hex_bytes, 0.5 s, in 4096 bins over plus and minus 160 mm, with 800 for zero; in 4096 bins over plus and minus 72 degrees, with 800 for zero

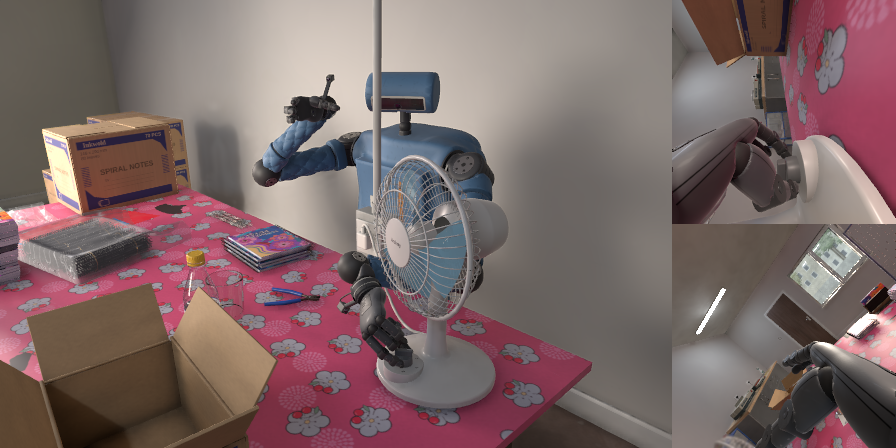R -62 181 1392, 37 -2 -93, -93 -9 -37, 96, tips 17 -13 122, 29 106 124, 6 107 125, -18 107 121. L 117 594 877, 71 59 -38, 36 16 92, 14, tips 16 -25 123, 25 -68 125, 6 -44 64, -13 -42 57. Camera 656, -1 34 94, 100 3 0

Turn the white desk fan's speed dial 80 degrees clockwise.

8008008008008008000008008008008008008008008008008008008008018097FE9457F68EAFEC800800800800800800800800800800800800
